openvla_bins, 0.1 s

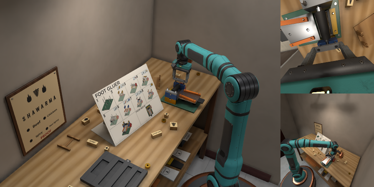R 254 -91 1839, -2 81 58, -86 -31 41, 76. Base. Camera 1110, 2 -81 -58

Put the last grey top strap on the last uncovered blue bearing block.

128 130 129 128 128 128 148 128 128 128
